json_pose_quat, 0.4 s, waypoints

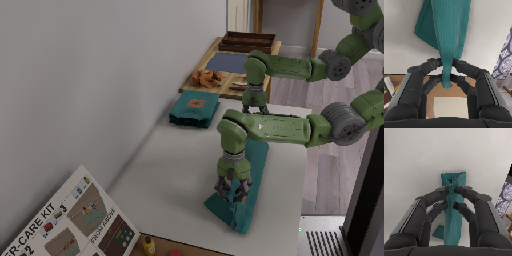R 402 -108 128, 0 0 -100, -97 25 0, 2, tips 18 -1 147, 18 17 146, -18 12 146, -18 -5 147. L 497 287 135, 0 0 -100, -97 25 0, 3, tips 19 10 144, 18 -10 144, -18 -11 144, -18 8 144. Base. Camera 538 1052 916, 8 -82 -57, -100 -6 -5
{"right": {"position": [0.402, -0.108, 0.128], "rotation": [0.001, -0.612, 0.791, 0.001], "gripper": 0.002, "thumb": [0.018, -0.001, 0.147], "index": [0.018, 0.017, 0.146], "middle": [-0.018, 0.012, 0.146], "ring": [-0.018, -0.005, 0.147]}, "left": {"position": [0.497, 0.287, 0.135], "rotation": [0.001, -0.612, 0.791, 0.001], "gripper": 0.003, "thumb": [0.019, 0.010, 0.144], "index": [0.018, -0.010, 0.144], "middle": [-0.018, -0.011, 0.144], "ring": [-0.018, 0.008, 0.144]}, "base": [0.000, 0.000, 0.000]}

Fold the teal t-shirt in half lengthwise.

{"right": {"position": [0.400, -0.108, 0.146], "rotation": [0.000, -0.612, 0.791, 0.001], "gripper": 0.000, "thumb": [0.018, 0.032, 0.122], "index": [0.018, -0.031, 0.113], "middle": [-0.018, -0.034, 0.111], "ring": [-0.018, 0.039, 0.108]}, "left": {"position": [0.494, 0.288, 0.153], "rotation": [0.000, -0.612, 0.791, 0.001], "gripper": 0.000, "thumb": [0.019, -0.018, 0.126], "index": [0.018, 0.030, 0.114], "middle": [-0.018, 0.030, 0.115], "ring": [-0.018, -0.032, 0.113]}}
